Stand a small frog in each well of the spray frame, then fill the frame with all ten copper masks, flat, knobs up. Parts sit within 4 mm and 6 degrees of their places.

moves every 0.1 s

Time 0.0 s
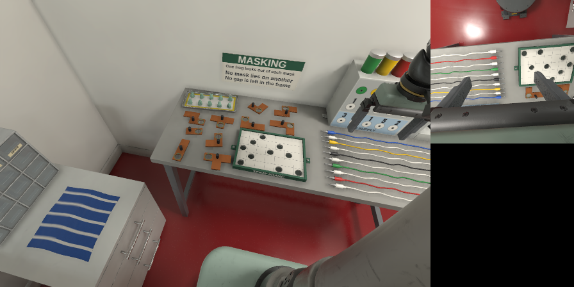C552 R601600334500600500402500521110e552519261

hold
B504500500
B514500500
B521500500
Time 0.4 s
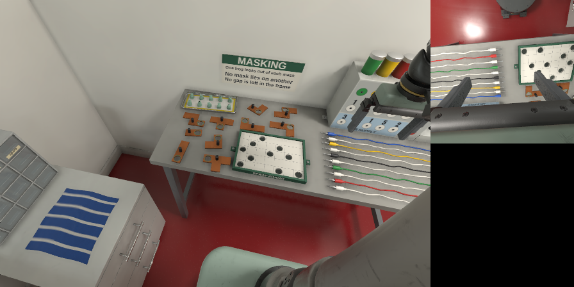C552 R601600334500600500402500521110e552519259

B517500500
hold
hold
hold
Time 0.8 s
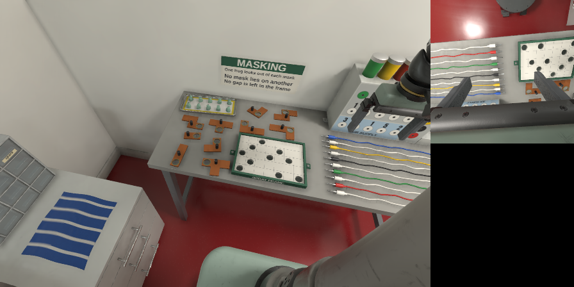C552 R601600334500600500402500521110e552519261

hold
hold
R491506510499506500460
R481512521499512500460
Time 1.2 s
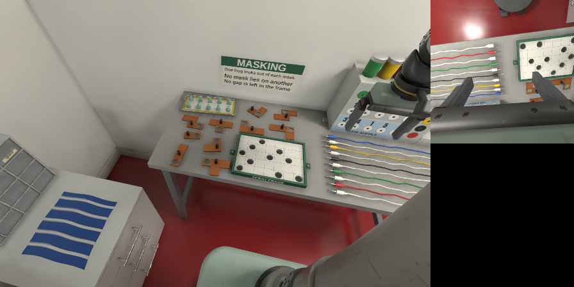C552 R598602337500600499404500527087e552519262

R475516529498515501460
R473517532498517501463
R471519534498518501500
R470519533498518501500
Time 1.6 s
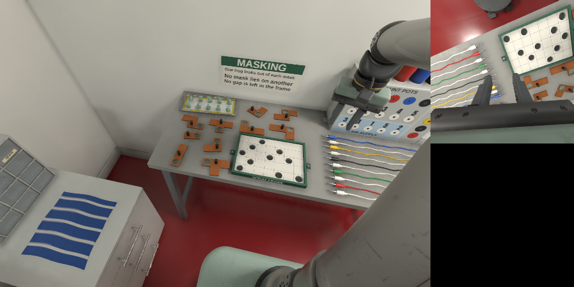C552 R586610351498600496414500551035e555522271

R471519533499518501500
R471519533499518502500
R471518533499517502500
R471518533499518502500
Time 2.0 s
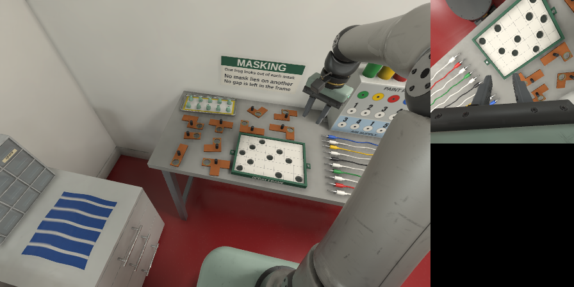C552 R573618365495600495431500572035e556527284

R471519533499518502500
R472519533499518502500
R472519534499518502500
R471518533499518502500
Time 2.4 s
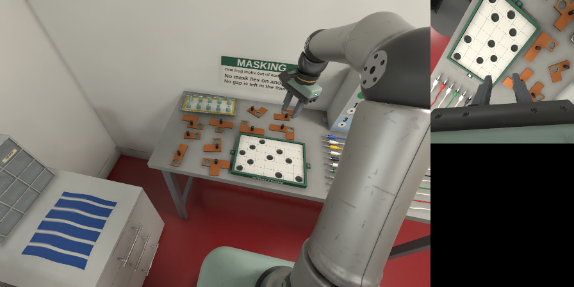C552 R560627380490599495454500589035e555534298

R471518533499518502500
R471519533500518502500
R471519534500518502500
R471518533500518502500
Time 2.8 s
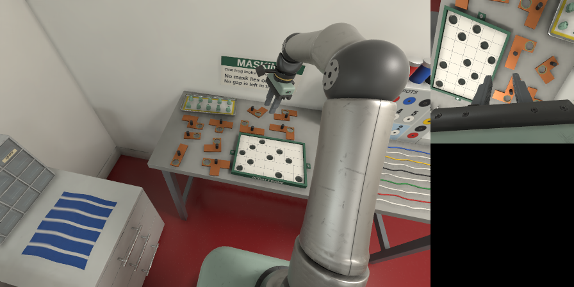C552 R547635395486599496480501598035e551543311

R471519533500517502500
R471519533501517503500
R471519534501518503500
R471518534501518502500
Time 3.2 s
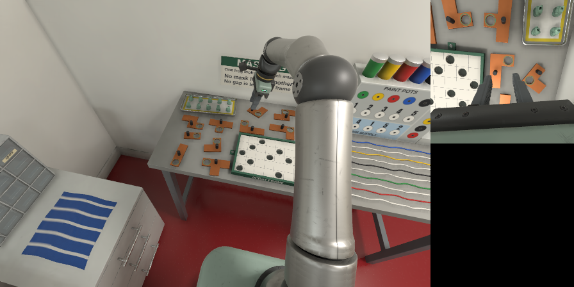C552 R534643409482598501507500600035e545555322

R471518534501518502500
R471518533501518502500
R472519533501518502500
R472520533501518502500
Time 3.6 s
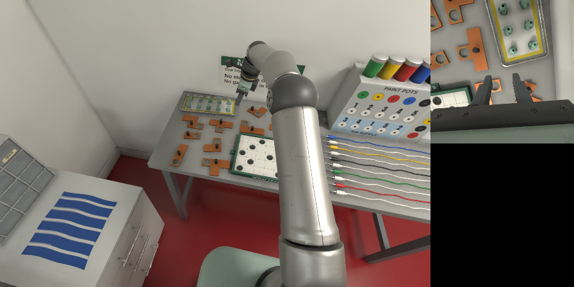C552 R521651424480598507534500594035e538570331

R474524531501518502500
R477527528502517502500
R484527519502511502500
R493523509501505501500
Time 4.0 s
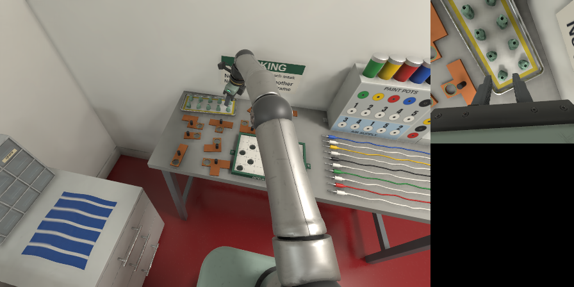C552 R513663434480597512552500585035e532589337

R498513503
R499504501
hold
hold
R501508498
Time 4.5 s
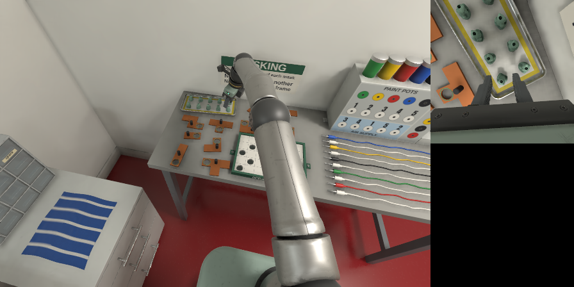C552 R512665434480597512553500585035e532592338

R502515497
R502517498
R501514499
R500508500
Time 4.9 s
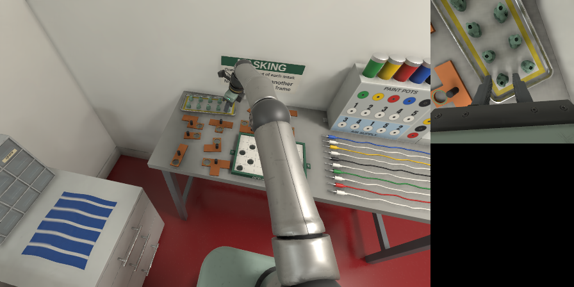C552 R513671433480597512553500585035e532593338

hold
hold
R500500500500501500480
hold
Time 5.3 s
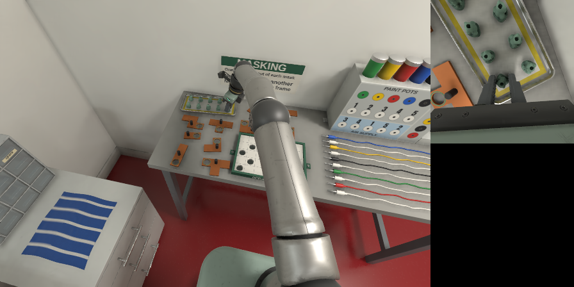C552 R513672433480597513554500584021e532593338

hold
hold
R500498500
R500487500
R501475498500501500500
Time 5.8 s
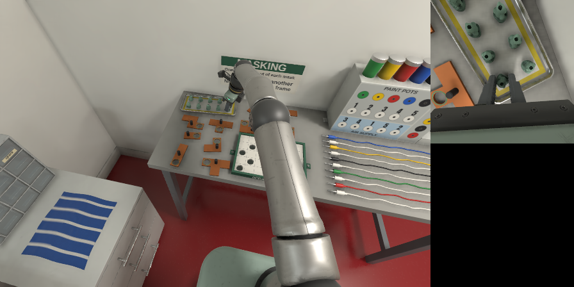C552 R513670433480597513554500584021e532592338

R508473488500507500500
R516480477500513500500
R522488469500517500500
R525496465500518500500
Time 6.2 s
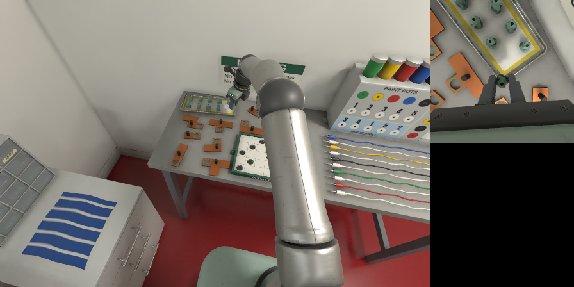C552 R519661425482597517567500574021e533571331

R526500463499519500500
R525500462499519500500e505464477
R525500463499518500500
R526500463499518500500
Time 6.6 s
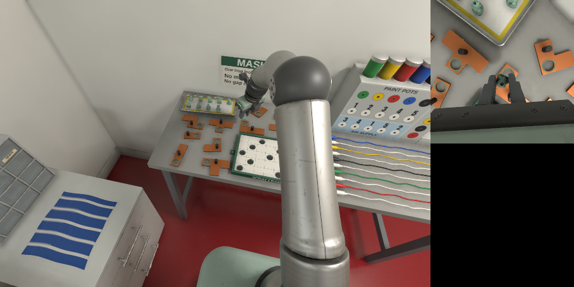C552 R530661409487597521586500552021e535554321

R525501463499518499500
R525501463500518499500
R525502464500518500500
R524505466499517500500
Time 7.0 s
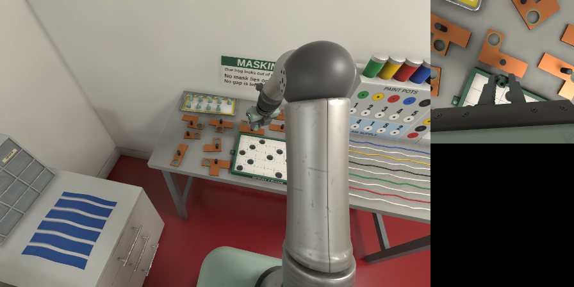C552 R541661393493597524597500526021e535544312

R519512473499512500500
R512516483500507500500
R506512492
hold
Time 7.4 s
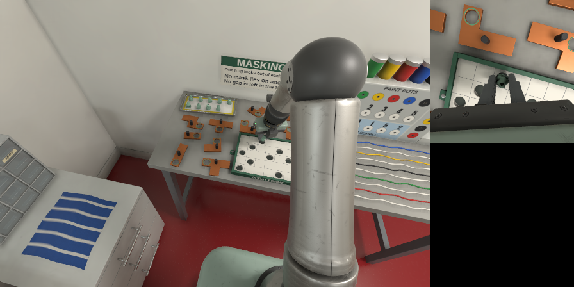C552 R547666384496597524599500514021e536542310

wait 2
R500500500
hold
R500503500
R500508499
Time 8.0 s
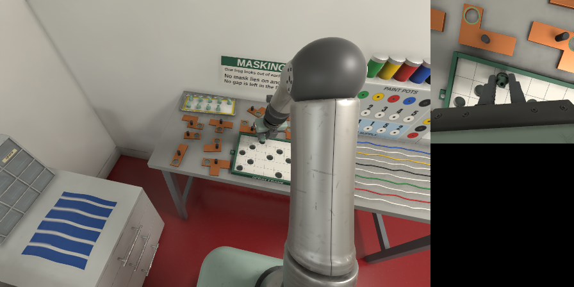C552 R547667384496597524599500514021e537543311

R500510499
R500507500
R500504500500500500510
R501502500500500500504
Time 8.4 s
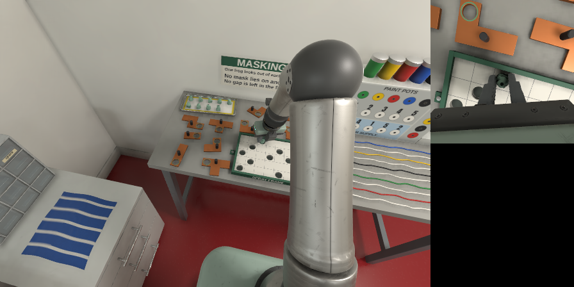C552 R547670384496597524599500514025e537544312

hold
R500500500
R500491500
R500475500
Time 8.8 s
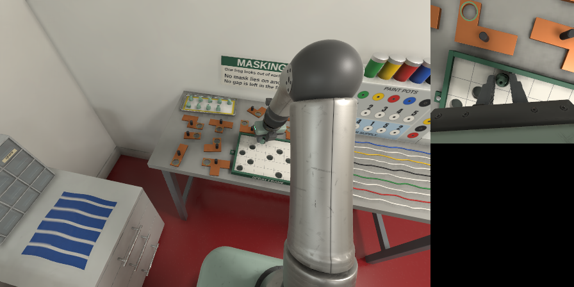C552 R547669384496597524599500514025e537544311

R493470507500499500510
R481478520500497500500
R473490531500496500500
R469498535500495500500
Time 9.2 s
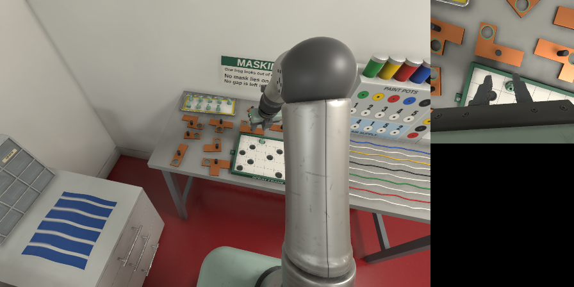C552 R540659392495597524598500518035e532543310

R467502537500494500500
R465503538500494500500e487524520
R466502538500494500500e488526520
R467502538500494500500e488528520
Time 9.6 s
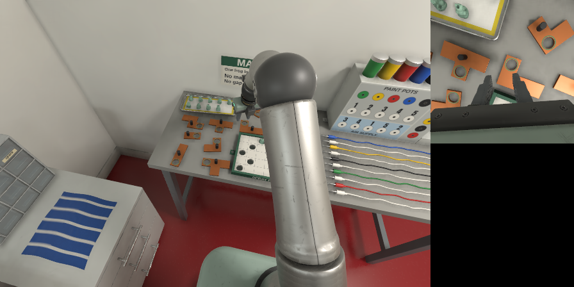C552 R525660408493597523596500527035e525553319

R467503538500495500500e488531519
R466503538501495500500
R466503537501494500500
R467503537501494500500
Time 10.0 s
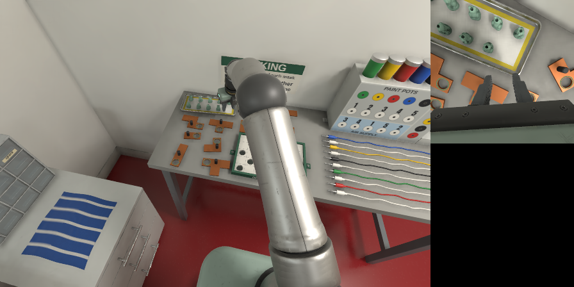C552 R511661425492597522594500535035e520569328

R472506532500496500500
R479509523
R488508514501499501500
hold
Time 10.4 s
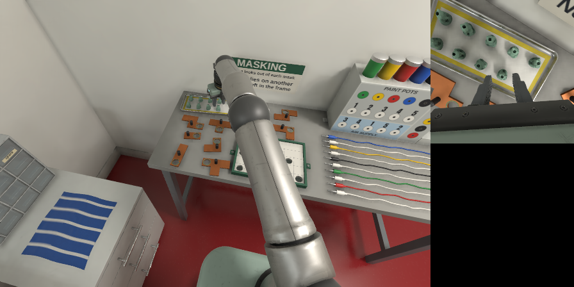C552 R501665435491597521592500538035e518587335

R500500502
R500500501
hold
hold
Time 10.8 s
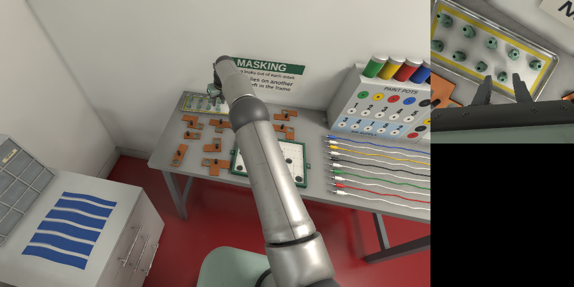C552 R501665435490597522592500539035e518588335

R500508500
R500516500
R500517500
R500513500
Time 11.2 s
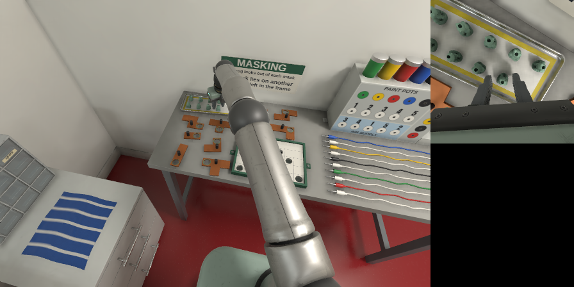C552 R501670435490597522592500539035e518590335

R500508500
hold
hold
R500500500500500500481
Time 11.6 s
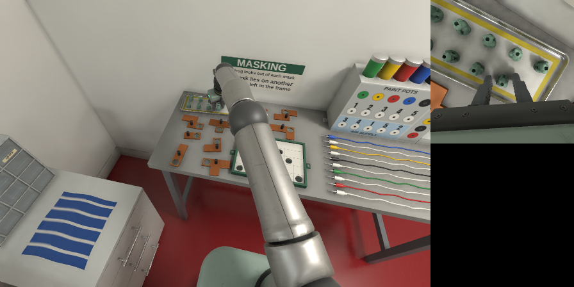C552 R501672435490597522592500539035e518591336

R500500500
hold
hold
R500497500
R500486500500500500495
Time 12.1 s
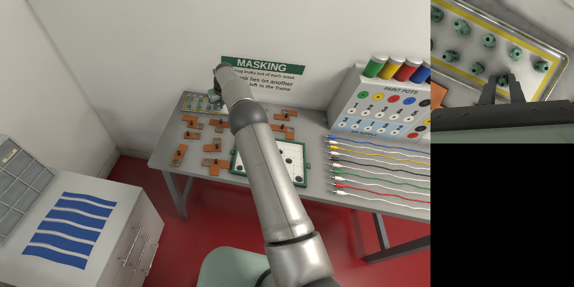C552 R501672435490597522592500539021e518591336

R501475498
R508474487
R516480474
R522488463
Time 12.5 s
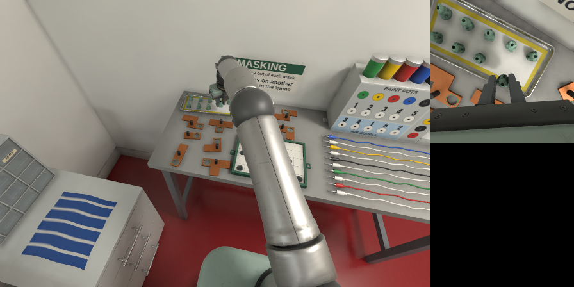C552 R505662430490597523592500538021e518576331

R524496457
R526500455
R527500454
R527501454
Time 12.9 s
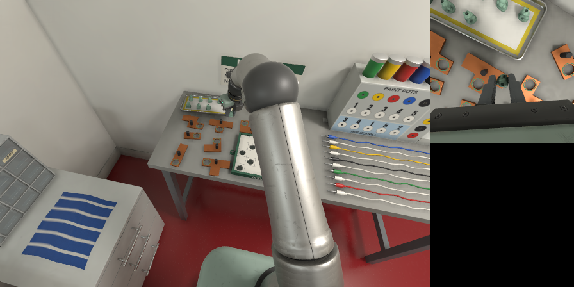C552 R516661411490597523592500539021e523556320

R527501455
R527501455
R527501455
R526502456
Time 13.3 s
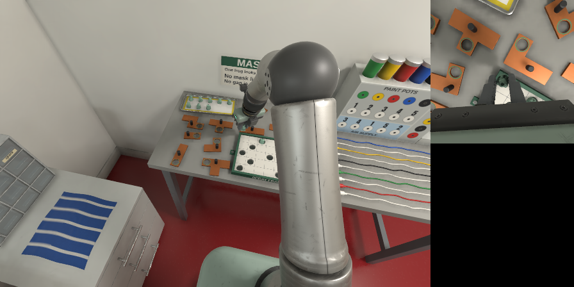C552 R528661391490597523592500538021e530543310

R524506459
R518512470
R511516482
R504511492
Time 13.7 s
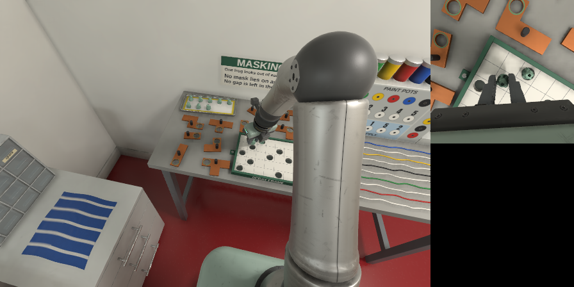C552 R536665377490597522592500539021e536539306

hold
hold
R500500501
hold
hold
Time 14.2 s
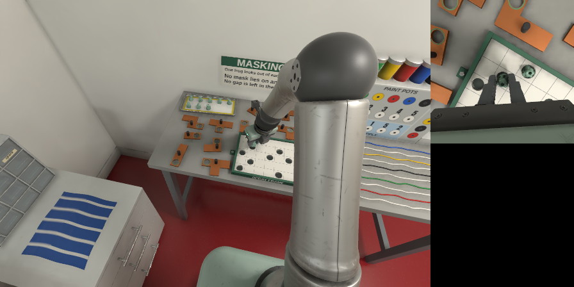C552 R536666377490597522592500539021e536539307

R500506500
R500512500
R499511501
R500506500500500500510
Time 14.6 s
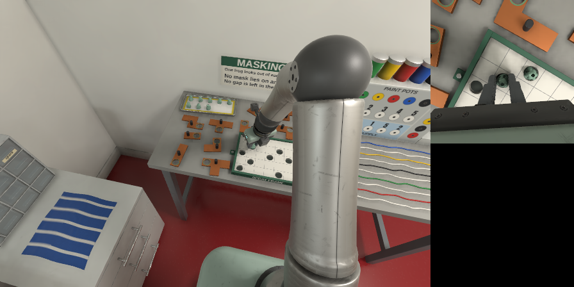C552 R536670377490597522592500539021e537541309

R500502500500500500504
hold
hold
R501497500
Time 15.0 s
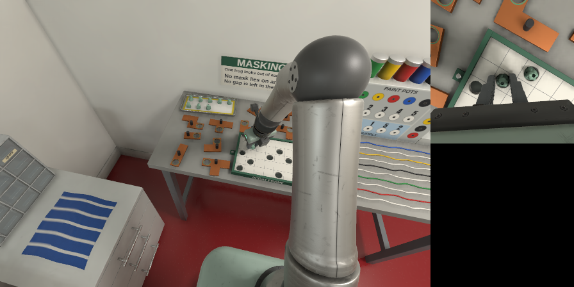C552 R536670377490597522592500539025e537541309

R501484500e501491490
R498471502500500500510e498486483
R487473515501499500500
R476484531501498500500
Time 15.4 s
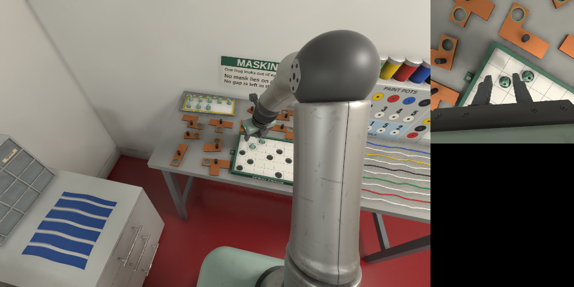C552 R532660382490597523592500540035e535538305

R469494540501498500500
R467499542501498501500
R466502543501498501500
R466503544502499501500
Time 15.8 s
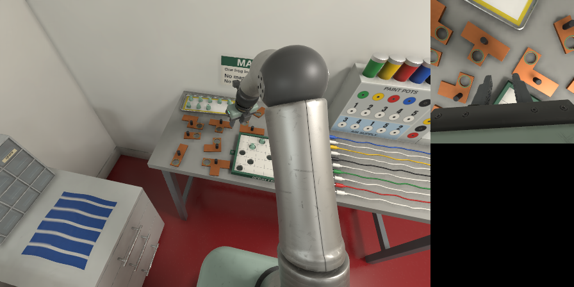C552 R518660400489597524591500542035e527547313

R465502544502499501500
R466502544502498501500
R466502544502498500500
R466503544502498500500
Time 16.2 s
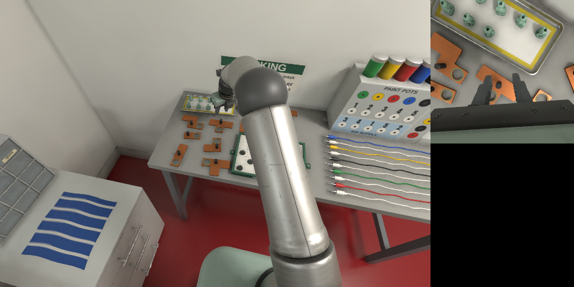C552 R502661420488596525590500544035e519561323

R466503544502498501500
R469504542502498501500
R475507533
R482509523
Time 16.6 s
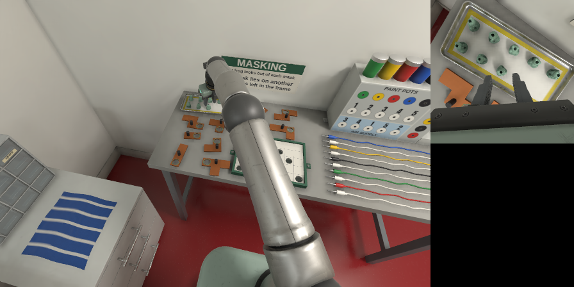C552 R490664435486596526589500547035e514584332

R491506512501500501500
hold
R500499501
hold
hold
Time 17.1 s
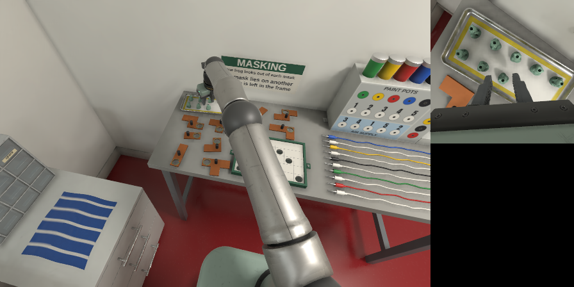C552 R489665437486595527589500546035e514591334

R500508500
R500516500
R501518500
R501513500
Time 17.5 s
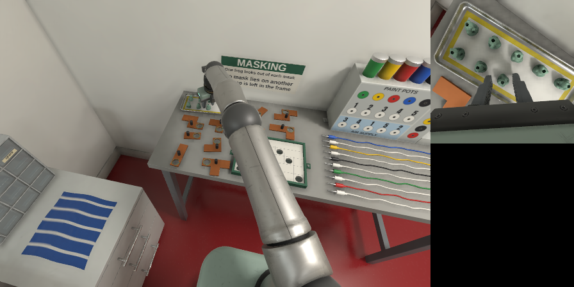C552 R489670437486595527589500546035e514593335

R500508500
hold
hold
R500500500500500500481
